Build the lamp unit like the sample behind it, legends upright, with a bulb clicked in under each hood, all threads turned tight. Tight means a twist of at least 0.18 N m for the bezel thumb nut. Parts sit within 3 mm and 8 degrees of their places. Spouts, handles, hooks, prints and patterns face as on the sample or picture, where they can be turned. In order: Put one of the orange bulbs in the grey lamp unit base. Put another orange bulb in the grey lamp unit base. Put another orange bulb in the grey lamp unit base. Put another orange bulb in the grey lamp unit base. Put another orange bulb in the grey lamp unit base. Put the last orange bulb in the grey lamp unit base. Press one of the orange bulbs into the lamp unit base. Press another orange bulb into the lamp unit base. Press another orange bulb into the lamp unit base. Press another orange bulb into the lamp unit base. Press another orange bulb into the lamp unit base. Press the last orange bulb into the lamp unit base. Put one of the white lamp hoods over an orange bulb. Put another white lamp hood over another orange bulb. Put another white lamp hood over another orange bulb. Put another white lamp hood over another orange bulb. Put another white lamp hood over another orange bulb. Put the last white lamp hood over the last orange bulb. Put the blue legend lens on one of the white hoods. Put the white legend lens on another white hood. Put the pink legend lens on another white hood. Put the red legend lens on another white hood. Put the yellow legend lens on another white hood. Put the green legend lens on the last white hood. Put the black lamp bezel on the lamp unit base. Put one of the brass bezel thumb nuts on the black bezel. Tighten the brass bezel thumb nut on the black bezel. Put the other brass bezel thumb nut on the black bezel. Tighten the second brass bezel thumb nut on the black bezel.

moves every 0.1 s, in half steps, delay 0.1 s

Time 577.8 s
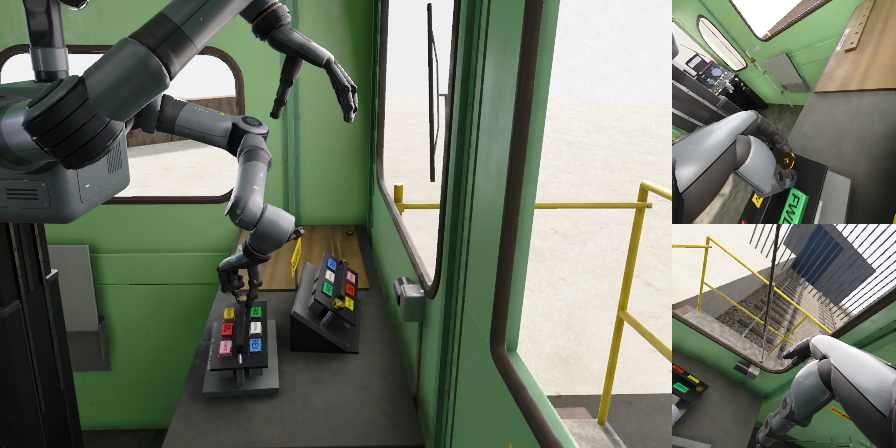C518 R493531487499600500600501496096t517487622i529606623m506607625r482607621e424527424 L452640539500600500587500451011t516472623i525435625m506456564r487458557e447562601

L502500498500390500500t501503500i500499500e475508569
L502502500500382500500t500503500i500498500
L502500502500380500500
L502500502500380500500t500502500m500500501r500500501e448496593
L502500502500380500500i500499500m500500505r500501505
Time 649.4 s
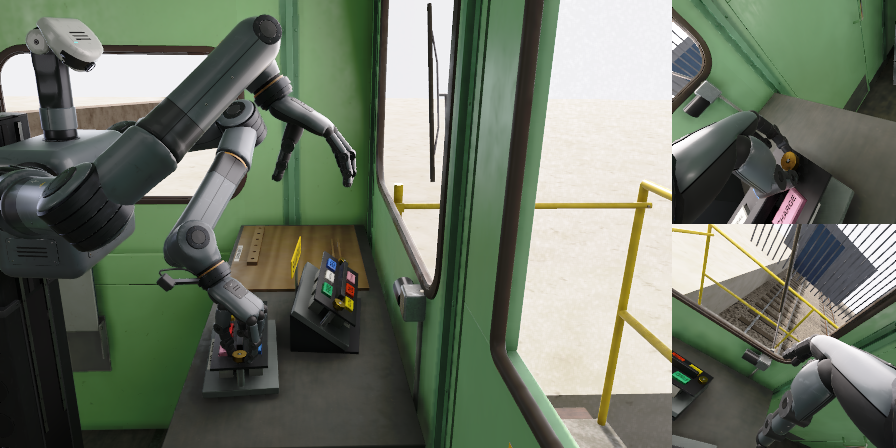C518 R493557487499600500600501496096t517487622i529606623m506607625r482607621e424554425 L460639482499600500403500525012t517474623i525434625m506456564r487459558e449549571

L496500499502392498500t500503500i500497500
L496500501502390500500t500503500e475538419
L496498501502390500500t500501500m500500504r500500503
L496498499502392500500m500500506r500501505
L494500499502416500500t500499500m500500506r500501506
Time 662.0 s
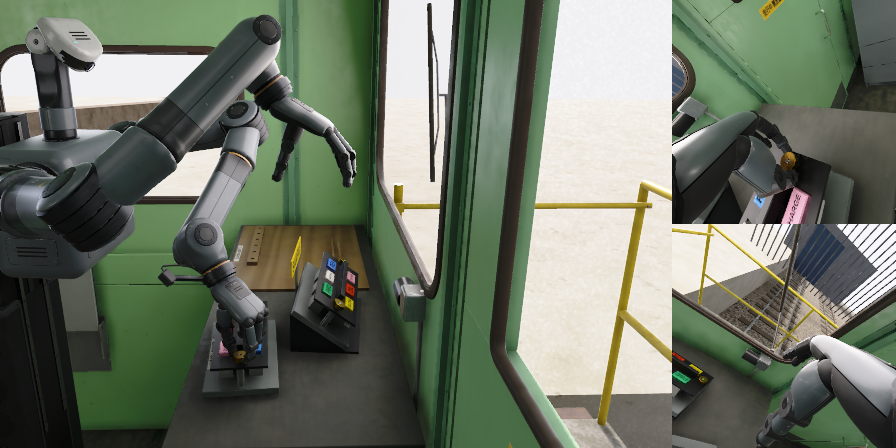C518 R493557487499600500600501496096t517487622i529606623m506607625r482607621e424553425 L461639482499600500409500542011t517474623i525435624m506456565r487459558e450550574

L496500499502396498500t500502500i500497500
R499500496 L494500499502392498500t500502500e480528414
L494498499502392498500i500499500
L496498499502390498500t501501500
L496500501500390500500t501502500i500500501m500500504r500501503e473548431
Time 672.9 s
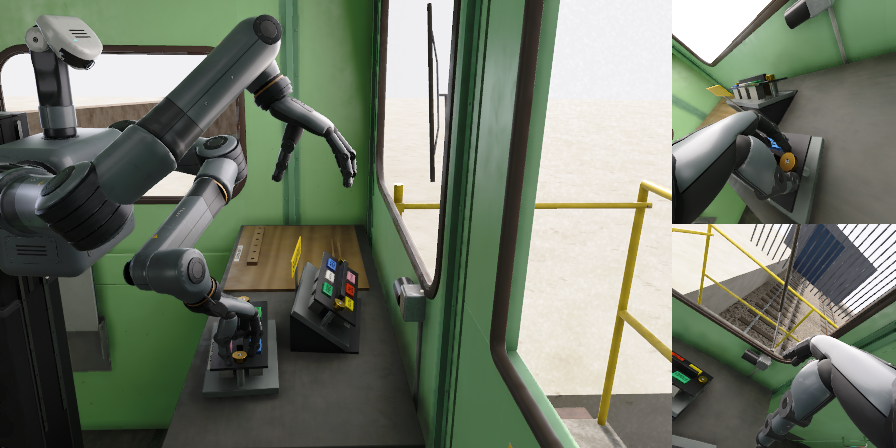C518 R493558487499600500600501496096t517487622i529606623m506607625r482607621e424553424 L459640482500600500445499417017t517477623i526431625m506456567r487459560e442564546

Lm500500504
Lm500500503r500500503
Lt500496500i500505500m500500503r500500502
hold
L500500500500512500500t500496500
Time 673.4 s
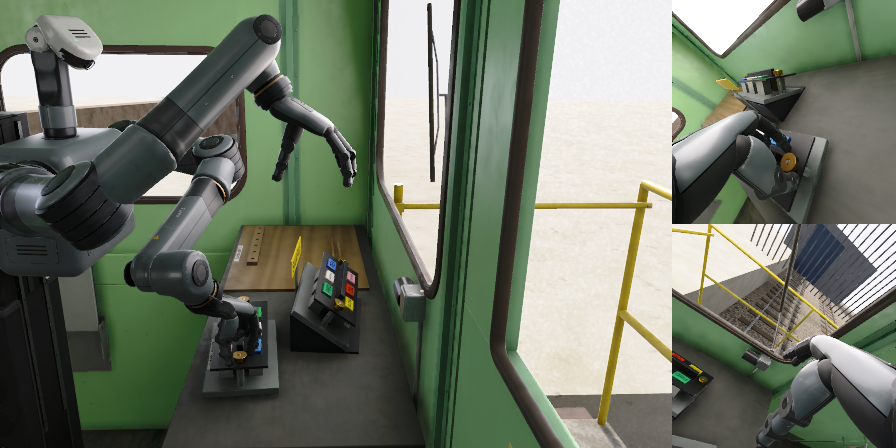C518 R493557487499600500600501496096t517487622i529606623m506607625r482607621e424553424 L459640482500600500449500414016t517477623i526431625m506456574r487460566e441564545

L502500500500530500500t499500500i500501500
L502500502500554500500t500489497i499511496m500500499r500500499
L503500504500578500500t502475492i498525490m500500497r500500497
L502500502500592500500t504464485i497534482e525460557
L502498502498596500500t504464484i497533482m500500497r500500497
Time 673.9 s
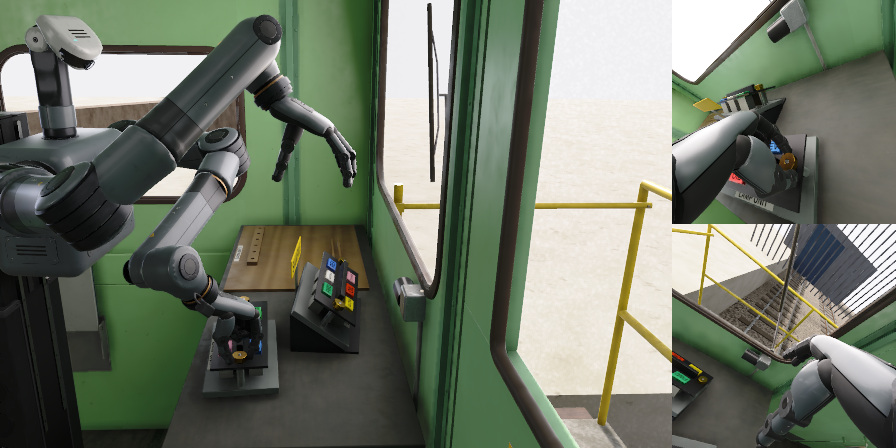C518 R493558487499600500600501496096t517487622i529606623m506607625r482607621e424553424 L460640482500600500421500439010t517473623i525436624m506456574r487460566e444560551

L502498502498596500500t506465485i497532483m500500497r500500497e521460568
L503498504500596500500t509469488i498529486m500500497r500500497
L505498503500596502500t510474491i498525489m500500497r500500497e514466573
L505498503500596502500t510479493i498520492m500500497r500500497
L503498504500576500500t509484496i499515495m500500497
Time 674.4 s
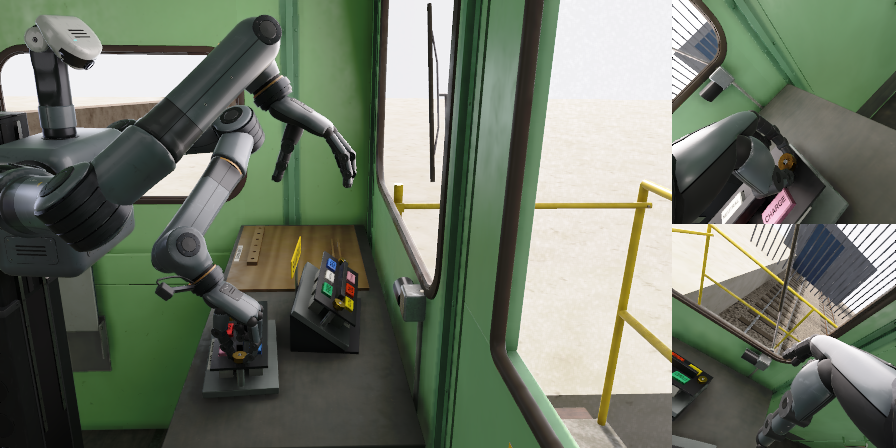C518 R493557486499600500600501496096t517487622i529606623m506607625r482607621e424553424 L460640481500600500403500523007t512471623i525438624m506456569r487460561e449551568

L502500502498538500500t507489498i499511497m500500497r500499497
Lt504492498i499509497m500500497
Lt502494499i499506498m500500497
Lt502495499i499505499m500499499r500498500
Lt502492498i499507498
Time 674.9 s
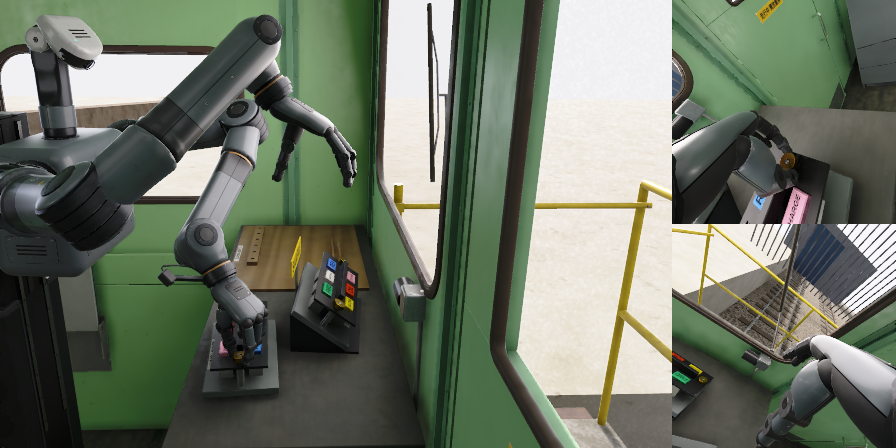C518 R493557487499600500600501496096t517487622i529606623m506607625r482607621e424553424 L460639481500600500416500554010t517473623i525436625m506456564r487459557e450549576

Lm500500501r500499500
Lt501497499i500503499r500501500
L500500502500492500500t500501500i500499500m500501500
L500500502500454500500t500502500i500498500e494500464
L498500502500416500500t500502500i500498500m500500499
L496500501502396500500t500503500i500497500
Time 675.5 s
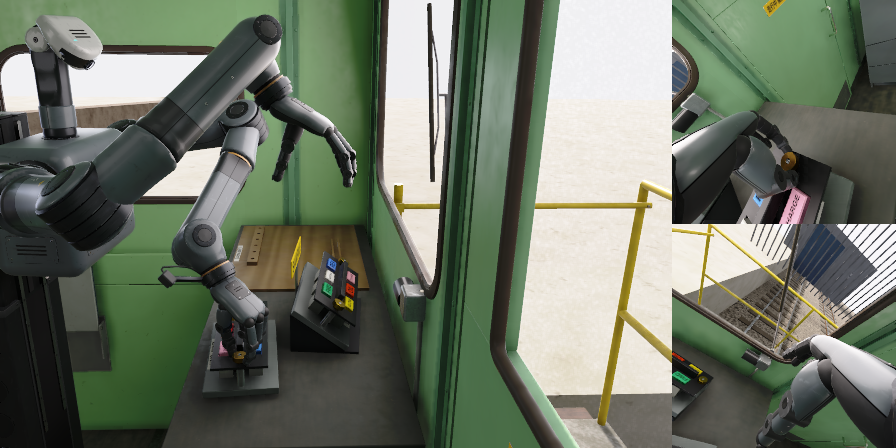C518 R493557487499600500600501496096t517487622i529606623m506607625r482607621e424553424 L461639482500600499409500542012t517475623i525435625m506456565r487458557e450549573

L496500499502390500500i500497500e483534418
L496500499502390498500
L494500501502392498500i500498500m500500501r500501501e474542425
L494498501502392500500m500501505r500501505
L496498499502398500500i500499500m500500506
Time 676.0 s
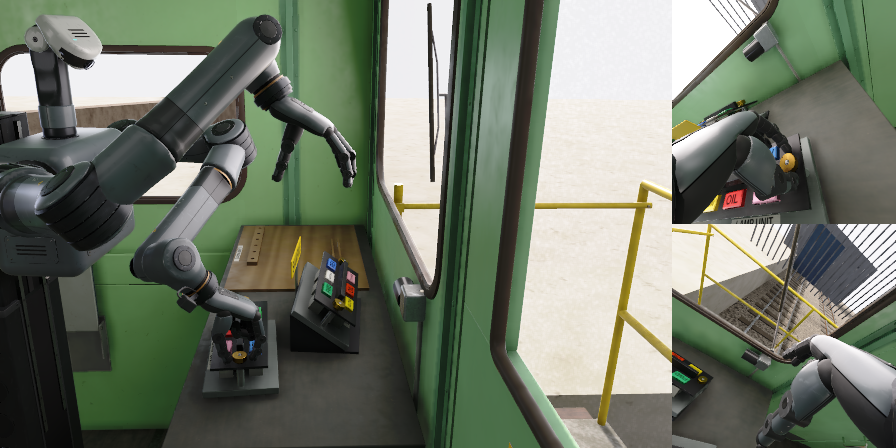C518 R493558487499600500600501496096t517487622i529606623m506607625r482607621e424553424 L460640482500600499420500440017t517477623i525432625m506456564r487459558e444561550

L496500499502436500500m500500506r500501506
L498500500502476500500m500500506r500500504
L500500502r500500504
Lm500500503
Lt500498500i500502500m500500502r500500502
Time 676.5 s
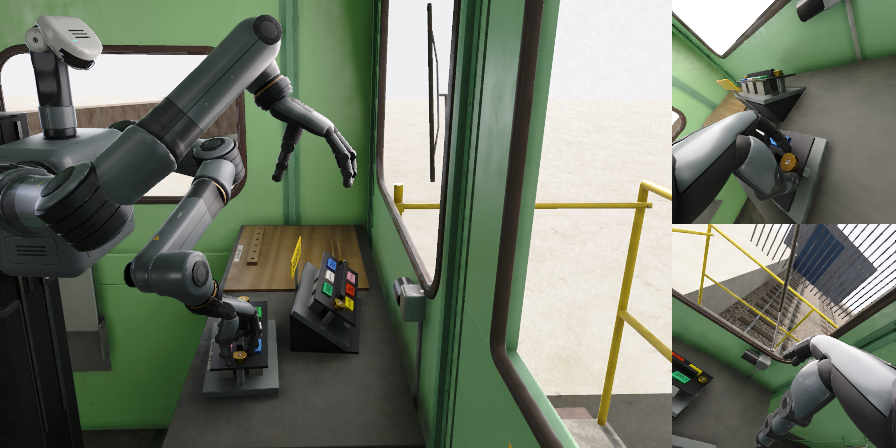C518 R493557487499600500600501496096t517487622i529606623m506607625r482607621e424553424 L459640482500600501449500414017t517477623i526431625m506457574r487460565e441565545

Lt500496500i500504500
L500500498498504500500t500496500e502488502
L500498500498520500500t500496500i500503500e508484511
L502498502500542500500i500503499
L502500502500566500500t502478493i498521492m500500498r500500498
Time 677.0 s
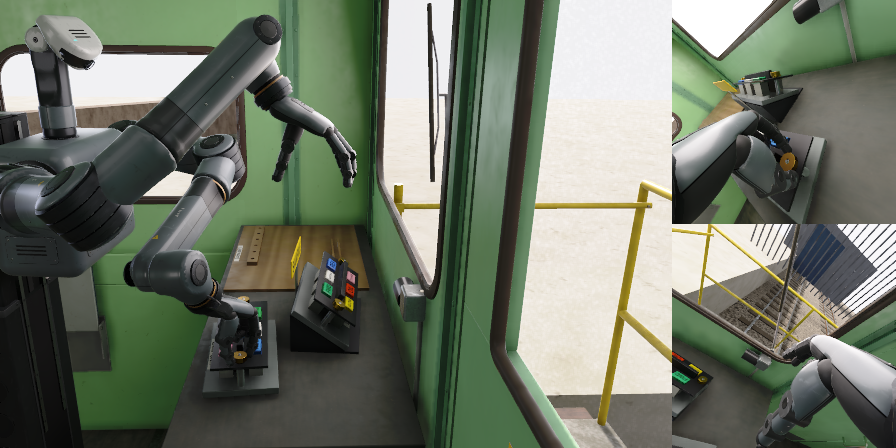C518 R493557487499600500600501496096t517487622i529606623m506607625r482607621e424553424 L459640482500600500444500417012t517474623i525434625m506457575r487460567e441563546

L502502502500586500500t504461483i497536481m500500497r500500497e522460547
L503500504500594500500t506456478i497539476
L503500506500596500500t506459480i497537478m500500497r500500497
L503500508500596502500t507463483i497533482m500500497r500500497
L504500510500596502500t508468487i498527487m500500497e518468576
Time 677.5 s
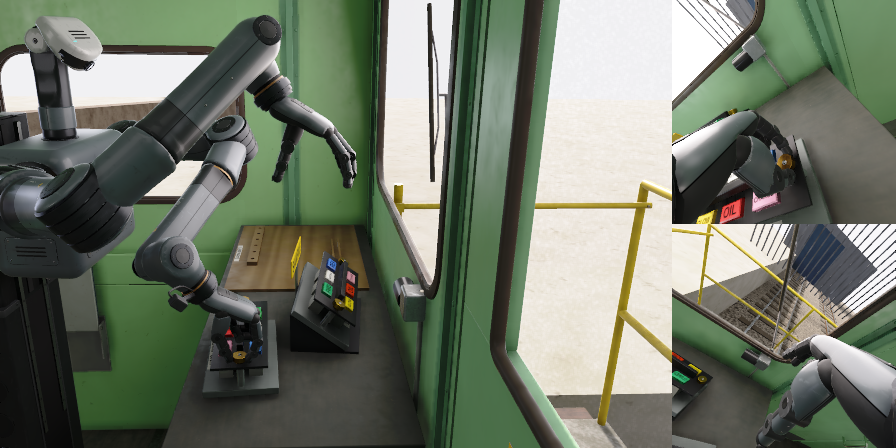C518 R493558486499600500600501495096t517487622i529606623m506607625r482607621e424553424 L460640480500600500401500488006t513471622i525439623m506457571r487460563e448554562

L506500509500596500500t508474491i498522491m500500497r500500497e514470575
L507500507500590500500t508481494i499516494m500500497e509476567
L507500507500556500500t505487496i499511496m500500497r500500497
Lt502491498i499508498m500500497r500499497
Lt499493498i499506498m500500497
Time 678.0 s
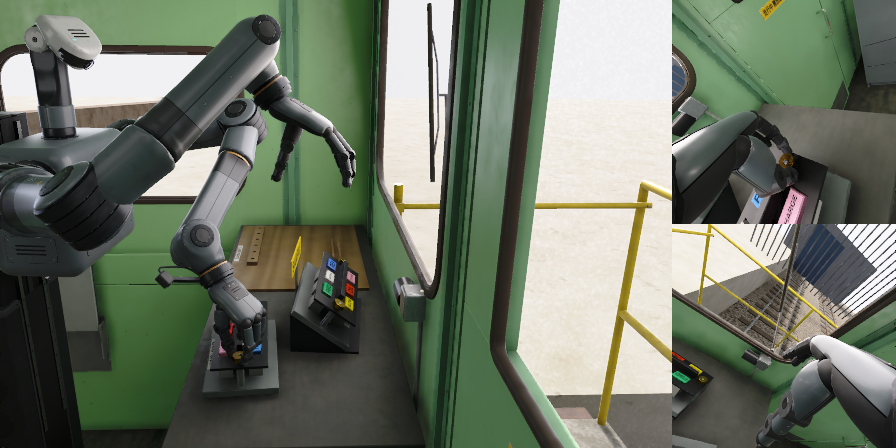C518 R493557487500600500600500496096t517487622i529606623m506607625r482607621e424553424 L460639481501600500416500554008t519472623i525437624m506456567r487460559e450549575

Lt499491498i499508498m500499498
L500500502500500500500t499488497i499511497r500499499
Lm500499499
R500500502 Lt500487497i499512496r500498499
L502500502
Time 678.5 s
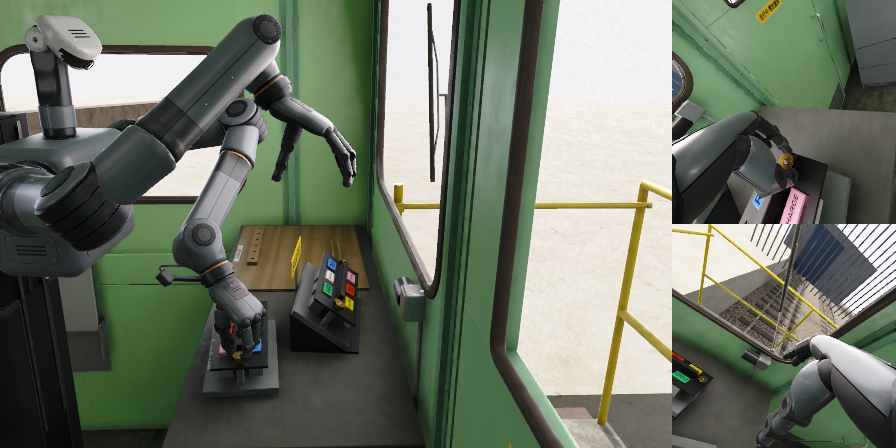C518 R493557487499600500600501496096t517487622i529606623m506607625r482607621e424553424 L460639481501600500416501555009t518472623i525437625m506455564r487458557e450549575

Lt500489498i499510497
L505500503t500496499i500504499r500501500
L507502503500496500500t500501500i500499500
L505502505500462500500i500499500
L503502506500420500500t500501499i500498500e493514444
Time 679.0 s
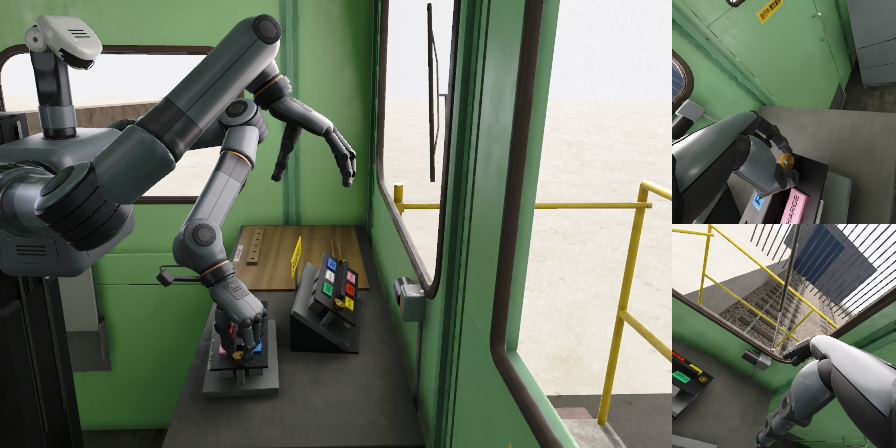C518 R493557487499600500600501496096t517487622i529606623m506607625r482607621e424553424 L460639481500600500411500545012t519474624i525435625m506455564r486458556e450550574

L500500502500396500500t499501500i500498500
L496500501502392500500t500502500i500497500e483530420
L496500499502392500500t500502500
L496500499502392498500
L496500499502390498500e471546432
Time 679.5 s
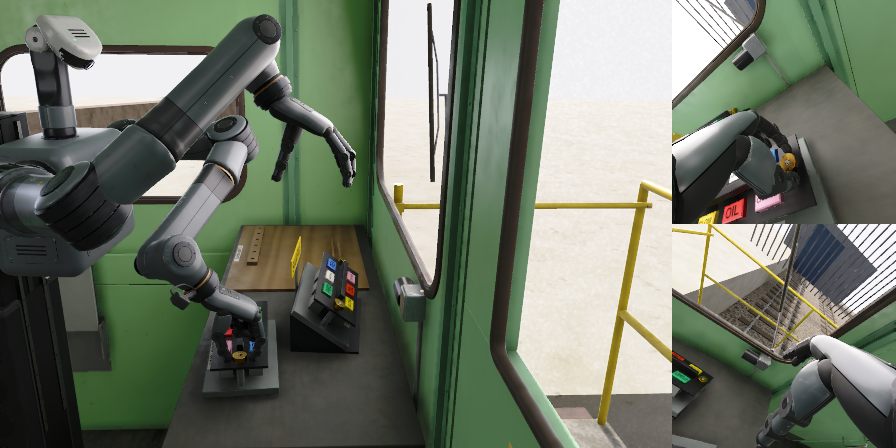C518 R493557487499600500600501496096t517487622i529606623m506607625r482607621e424553424 L460640482500600500408500461016t518477623i525432625m506455564r487458556e447556558

L494500499500394500500i500499500m500500502r500501502
L496500499500428500500t500499500m500501505r500501504
L498500500502470500500t499500500i500499500m500501507r500502506
Lm500500506r500501506
Lm500500505r500500505
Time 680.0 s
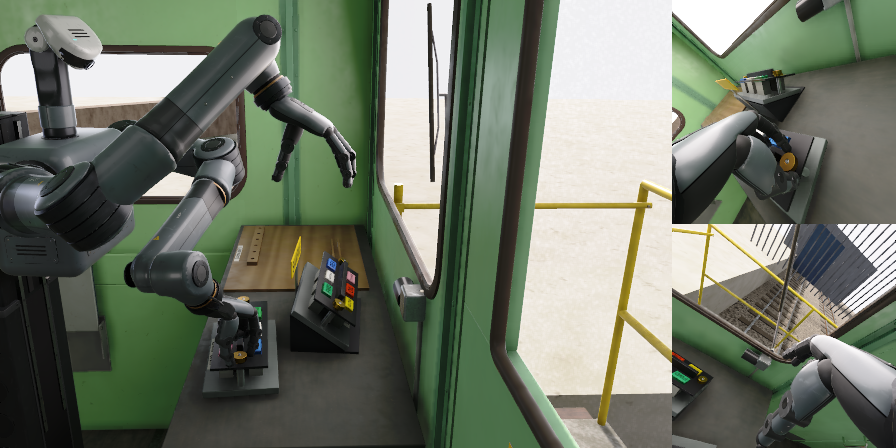C518 R493558487499600500600501496096t517487622i529606623m506607625r482607621e424553424 L459640482500600500449500414016t517477623i526431625m506456570r487460562e441565545

Lt500499500i500501500m500500505r500500505
Lt500496500i500504500
L500500498500502500500
L500500500500518500500t500496500i500504500
L500500502500536500500t500492498i499508498m500500499r500500499e511480520
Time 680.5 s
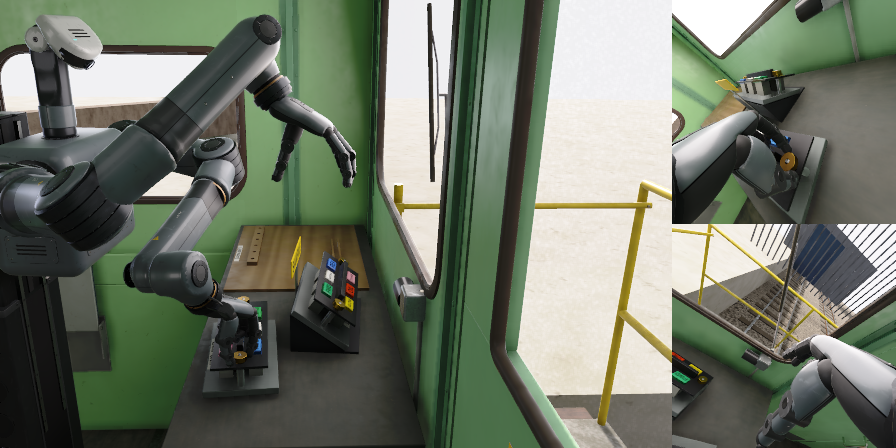C518 R493557487499600500600501496096t517487622i529606623m506607625r482607621e424553424 L459640481500600500444500417012t517474623i525434625m506456575r487460567e441565546

L502500502500560500500t502476492i498523491m500500497r500500497
L502500502500582500500t504462482i497535480e521458545
L502500502498594500500i497534481m500500497r500500497
L504500501498596502500t505462482i497536480m500500497r500500497
L504498501500596502500t505464484i497534482m500500497r500500497e521466568
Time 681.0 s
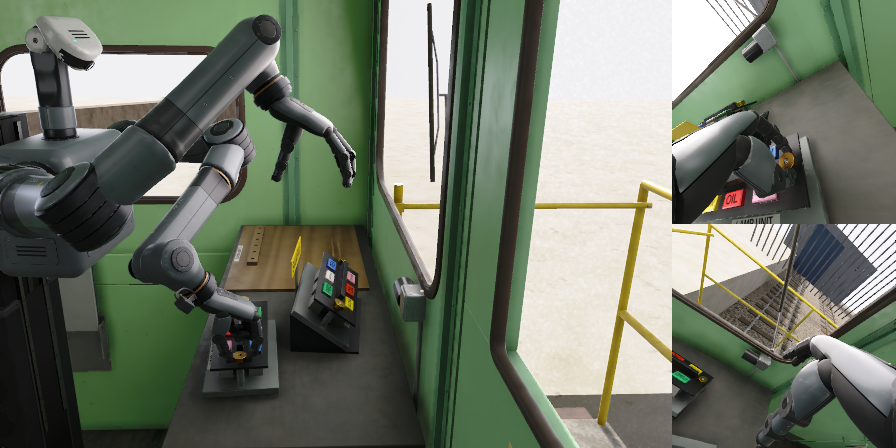C518 R493557487499600500600500496096t517487622i529606623m506607625r482607621e424553424 L460640481500600500403500475007t516471622i525437624m506456571r487460563e447556558

L504500501500594500500t505467486i498531484m500500497r500500497
L502500500500576500500t504472490i498526489m500500497r500500497e511474557
L502500500498552500500t501479493i498519492m500500497
L502500498498538500500t499484496i499515495m500500497r500499497
L502500498500534502500t497488497i499511497m500500497
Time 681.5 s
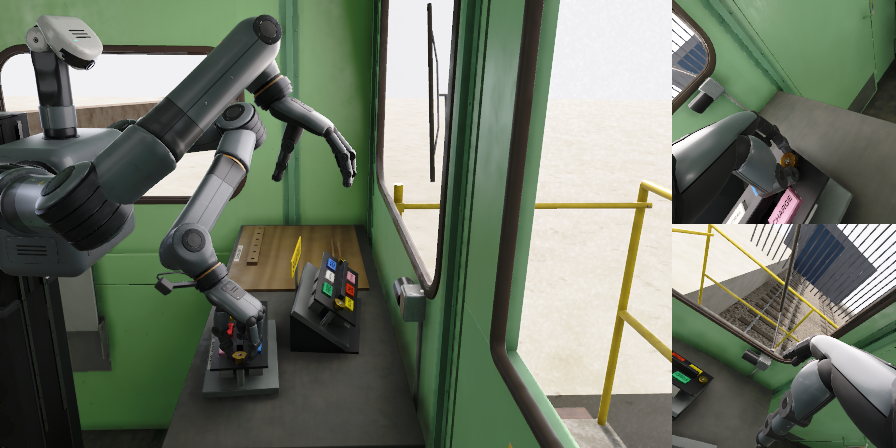C518 R493557487499600500600501496096t517487622i529606623m506607625r482607621e424553424 L460639481500600500406500535009t519472623i525436624m506456566r487460559e450550571

L502500502500532502500t497490497i499509497
L505500503500530500500t499492498i500507498m500499498r500499499
L507500505500520500500t498492498e500492512
L507500505498508500500t498489497i499510497r500498499
Lt498484495i499515494r500499500
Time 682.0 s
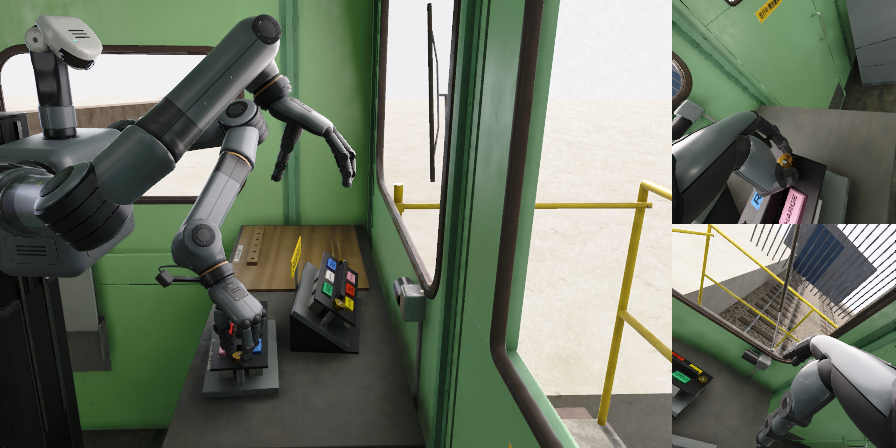C518 R493557487499600500600501496096t517487622i529606623m506607625r482607621e424553424 L460639481500600500416500555009t519472623i525437624m506455564r487458557e450549575

R500500502 L507500505500498500500
Lt498483495i499516495
L500500502500500500500t498481494i499517494
hold
Li498518493
hold
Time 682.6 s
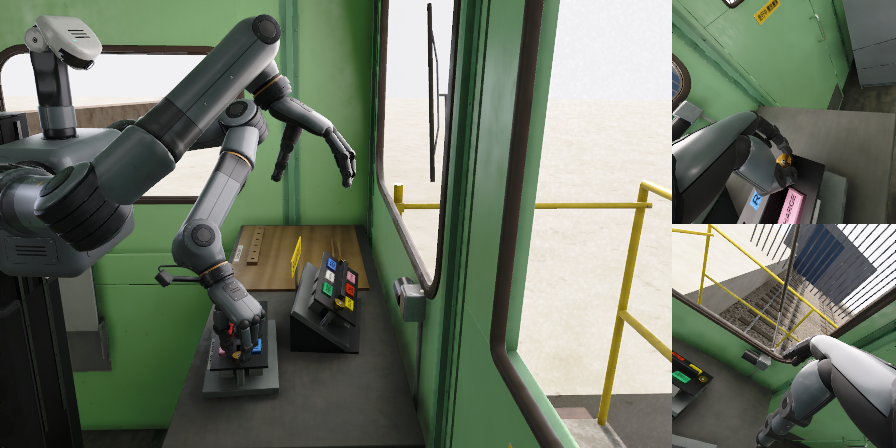C518 R493557487499600500600501496096t517487622i529606623m506607625r482607621e424553424 L459640481500600500417500555007t518470623i525437624m506455564r486457557e450549575

Lt499483495i499517494
L507500505t499492498i499508498
L509500507500496500500t500501500i500499500
L509500509502468500500
L508500509502426500500t499501500i500499500e494512450
L505500505500400498500t499501500i500499500e488520427
L500500502502392498500t499502500i500498500
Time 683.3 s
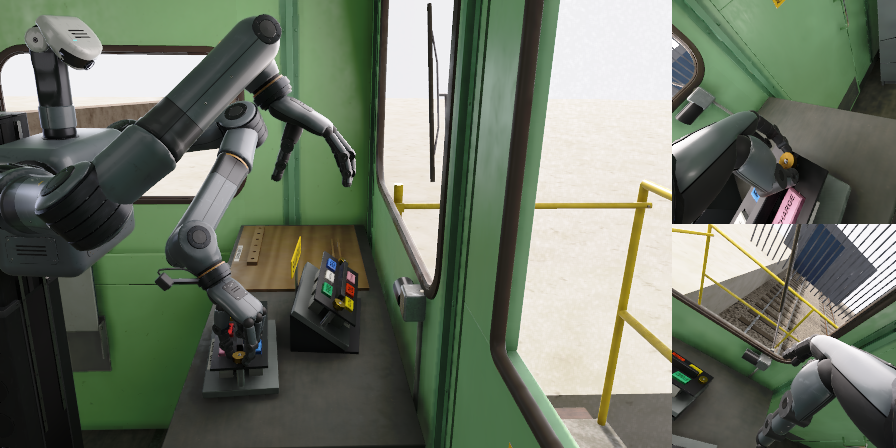C518 R493557487499600500600501496096t517487622i529606623m506607625r482607621e424553424 L460639482499600500403500523012t518474624i525434625m506455564r486457557e449552567

L496500501502392500500t500501499e479536418
L496500499500392500500t501501499
L496500499502392498500t501500499
L496500499502390498500
R500500500 L494500499502418500500e474534450
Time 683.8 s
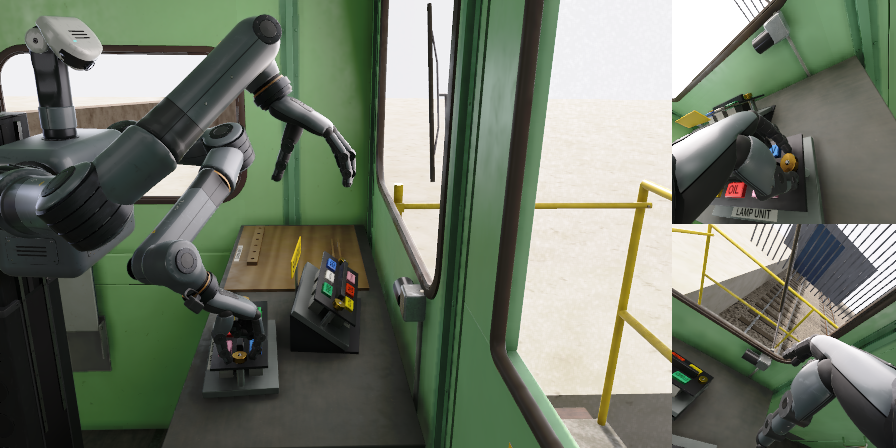C518 R493557487499600500600501496096t517487622i529606623m506607625r482607621e424553425 L460640482500600500428500431015t518476623i525433625m506455563r486457557e443563548

L496500499500462500500t500499500
L500500500500492500500
L500500502t500500501i500499500m500501505r500501504
Lt499502501i500501500m500501508r500502507
Lt499497501i499505500m500501511r500502509
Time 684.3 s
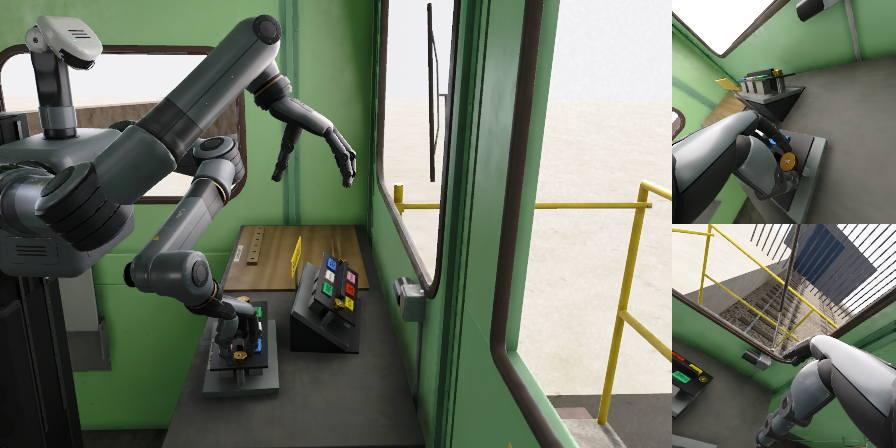C518 R493557487499600500600501496096t517487622i529606623m506607625r482607621e424553424 L459640482500600500449500414015t518476623i525432625m506456566r487458559e441565545

R500500500 Lt499496500
Lt500495500i500505500
Lt500498499i500502499
Lt501487497i499513496m500500498r500500499
Lt502476492i498523490m500500497r500500497
Lt504470489i498528487
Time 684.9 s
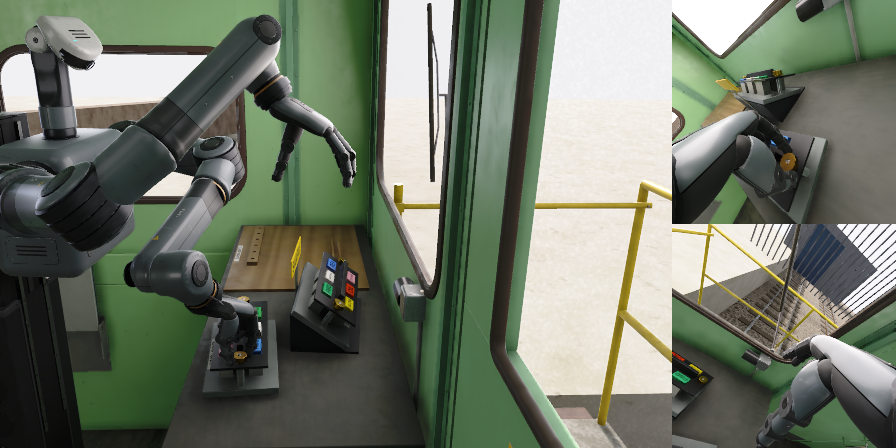C518 R493558487499600500600501496096t517487622i529606623m506607625r482607621e424553424 L459640482500600500449500414010t516473623i525437625m506456574r487459566e441565545

Lm500500497r500500497
L498498502500504500500i498527487m500500497r500500497
L498498502500510500500m500500497
L500498502500516500500m500500497r500500497
L500498502500524500500m500500497r500500497
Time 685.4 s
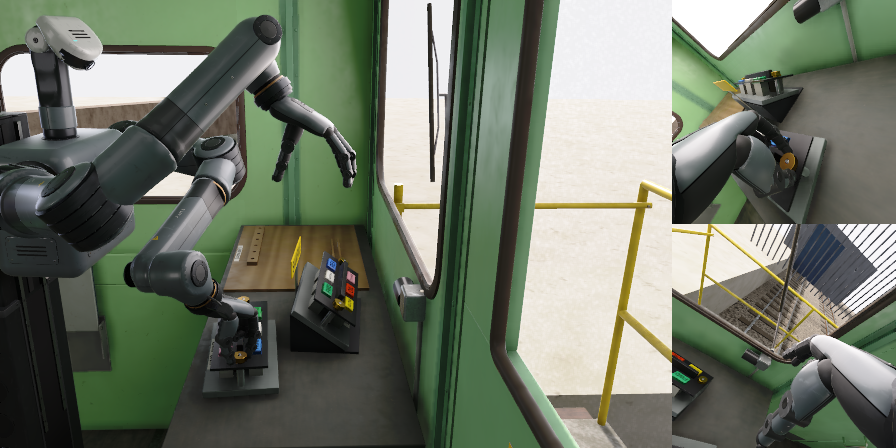C518 R493558487499600500600501496096t517487622i529606623m506607625r482607621e424553424 L459640482500600500446500416008t515472623i525438624m506456570r487459561e441565546

L500498502500528500500
L500500502500528500500m500500497r500499498
L502500502500528500500
L502500502500530500500
L502500502500524500500m500499498r500499499
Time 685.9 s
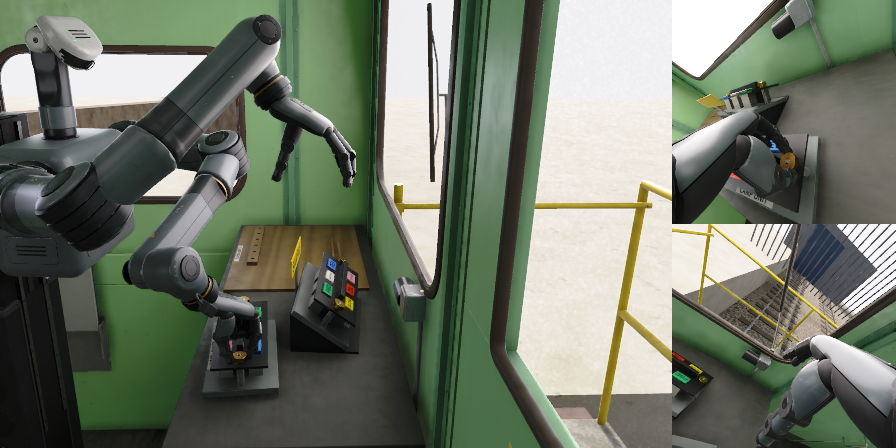C518 R493557487499600500600501496096t517487622i529606623m506607625r482607621e424553424 L459640482500600500426500433008t518472623i525438624m506456565r487459558e444562550

L502500502498516500500
L502500500498512500500
L500500500500512500500
L500500502500510500500
L500500502500510500500e500486502
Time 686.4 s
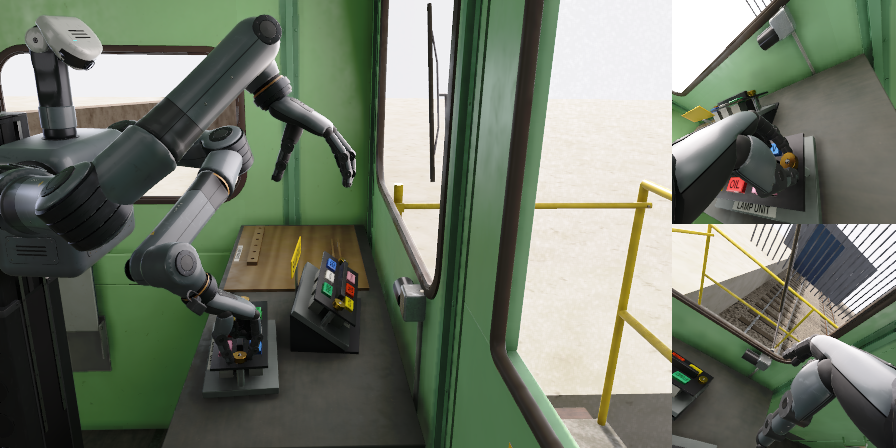C518 R493558487499600500600501496096t517487622i529606623m506607625r482607621e424553424 L460640482500600500418500443009t519472623i525438624m506455564r487458557e445560553

L500500500500512500500e500486502
L502500500500512500500t500471489r500499499
L502500500500510500500
L500500500500510500500
L500500500500500500500t499471489
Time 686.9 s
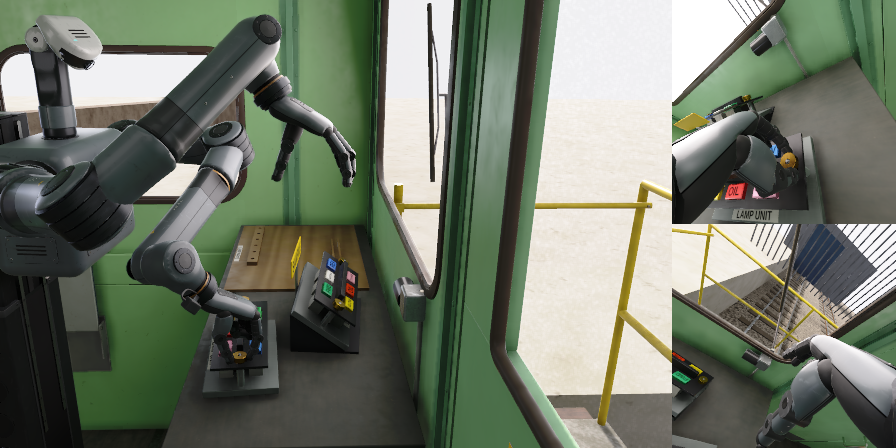C518 R493557487499600500600501496096t517487622i529606623m506607625r482607621e424553424 L460640482500600500413500450009t520472623i525438624m506455564r486457556e445558554

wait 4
Lt499473490i498526488
Lt499487497i499513496
Lt500501500i500500501
Li500499500
Lt500501500i500499500
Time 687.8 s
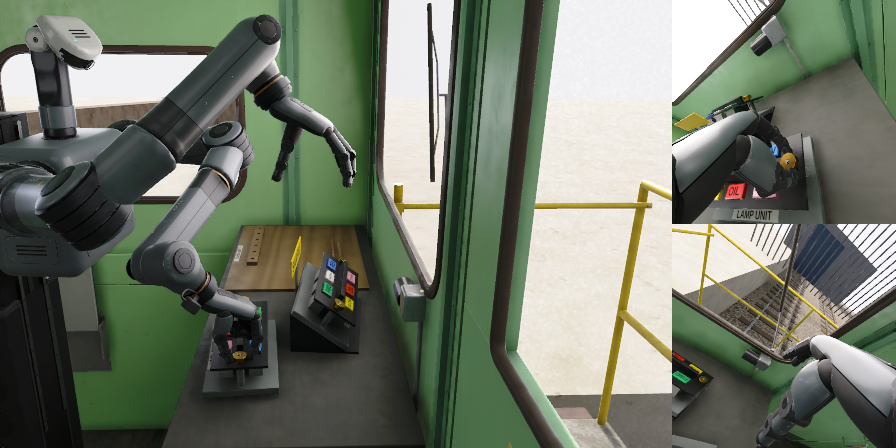C518 R493557487499600500600501496096t517487622i529606623m506607625r482607621e424553424 L460640482500600500414500449011t519474624i525436625m506455564r486457556e445558553

Lt500501500i500498499
Lt500503500i500497500
Lt499505500i501494500m500501504r500502504
Lt498505500m500500506r500503506
Lt497504500m500499507r500502507
Lm500500506r500501506
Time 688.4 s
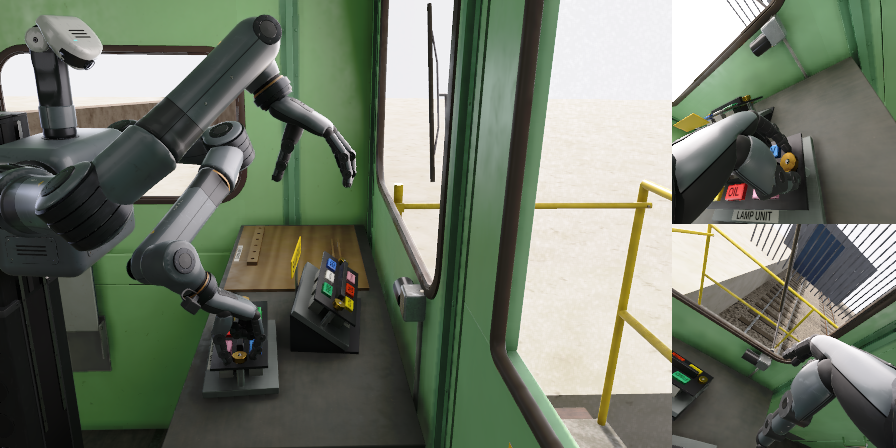C518 R493558487499600500600501496096t517487622i529606623m506607625r482607621e424553424 L460640482500600500414500450018t519478624i526430625m506456567r487459559e445558553

Lt498502500m500501505r500500505e503516504
Lt498501500e510546515
L500500500t499499500m500500502e509568521
L500500500t500498500e505572517
Lt501498500e499578518
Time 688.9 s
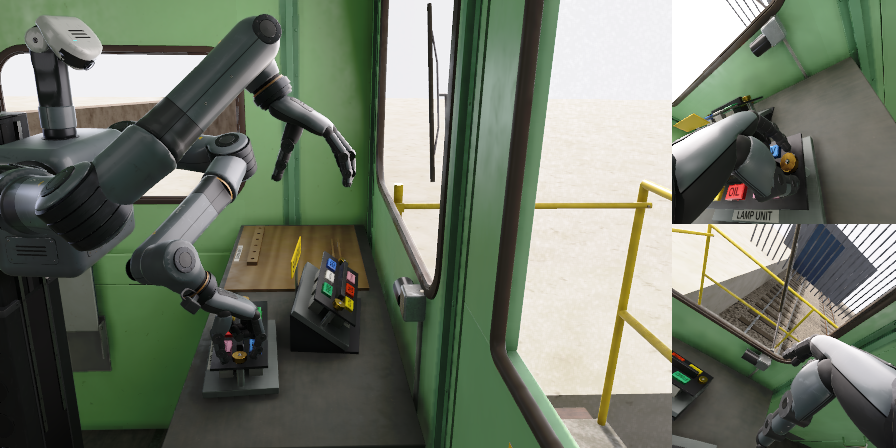C518 R493557487499600500600501496096t517487622i529606623m506607625r482607621e424553424 L460639482500600500414500450021t515481623i526429625m506456574r487459566e446566556

Le494574515
Le489570510
L500492498
L502474500
L514454498500502500500e510456498
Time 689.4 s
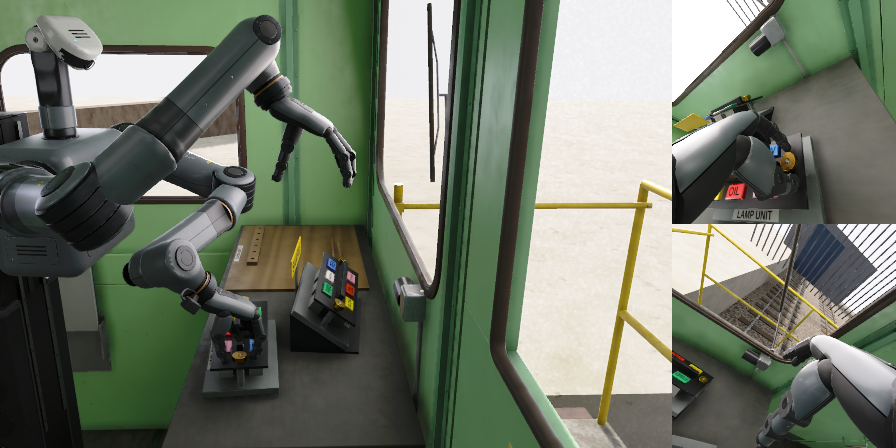C518 R493558487499600500600501496096t517487622i529606623m506607625r482607621e424553424 L460638482500600500414500450020t516479624i526429625m506456575r487459566e445583559

L533442493500504500500e513422494
L550442486500512500500e511410494
L556452485500524500500e509418505
L557460487500534500500e506446515
L557464487498536500500e508470523
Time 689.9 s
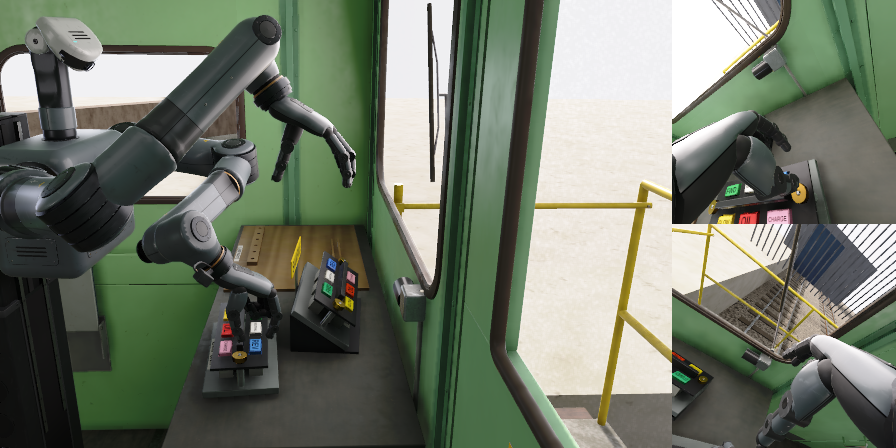C518 R493557487499600500600501496096t517487622i529606623m506607625r482607621e424553424 L471625479500600501408501461020t516479624i526429625m506456575r487459566e448563560

L559468487498536500500e505476521
L559468487500536500500
L556470485500536500500
L555470487498534500500
L547474488498528500500
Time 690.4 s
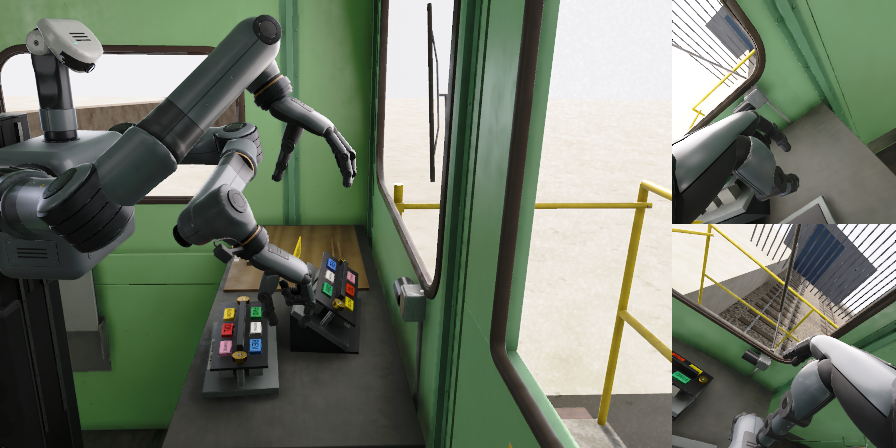C518 R493557487499600500600501496096t517487622i529606623m506607625r482607621e424554425 L485617475500600501400500491020t516479624i526429625m506456575r487459566e449559564

L539478490500520500500e503514504
L527486492500512500500e502522500
L512496498e501508504
L502500500e500504502
Le500502502
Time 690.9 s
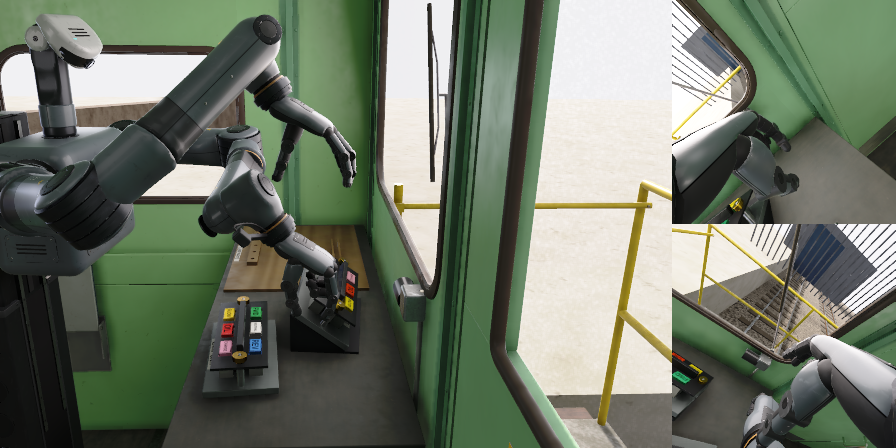C518 R493558487499600500600501496096t517487622i529606623m506607625r482607621e424553424 L494612473500600500400500507020t516479624i526429625m506456575r487459566e450561565

hold
hold
hold
hold
hold
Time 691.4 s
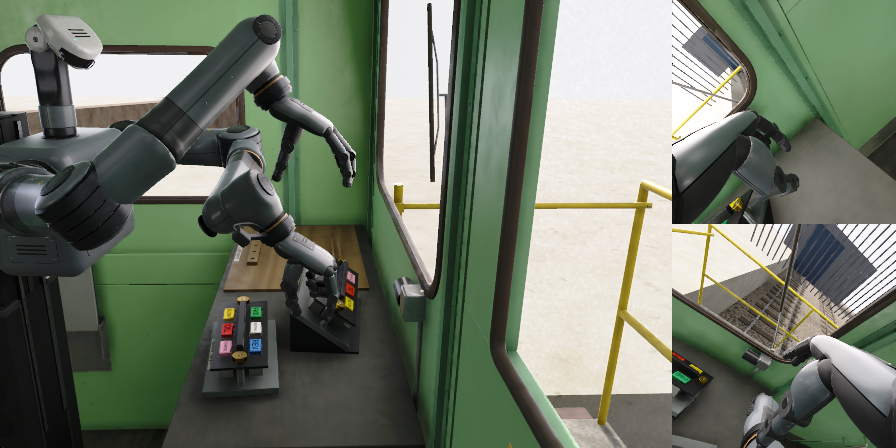C518 R493558487499600500600501496096t517487622i529606623m506607625r482607621e424553424 L494612473500600500400500507020t516479624i526429625m506456575r487459566e450561565

hold
hold
hold
hold
hold
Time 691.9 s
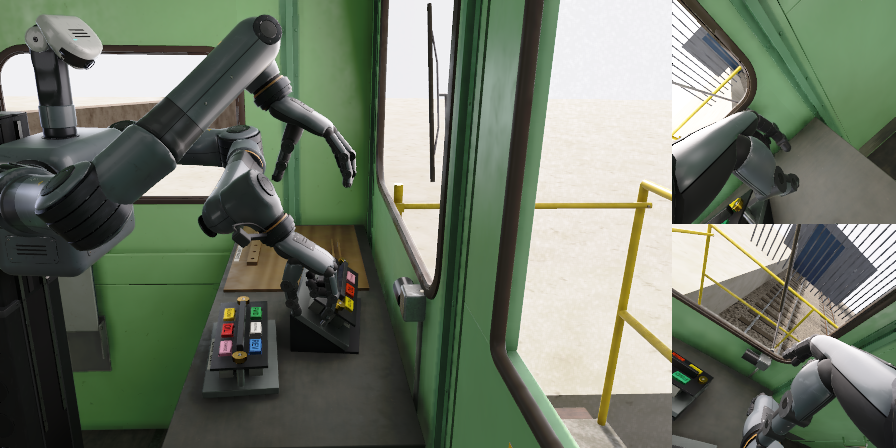C518 R493558487499600500600501496096t517487622i529606623m506607625r482607621e424553424 L494612473500600500400500507020t516479624i526429625m506456575r487459566e450561565

done
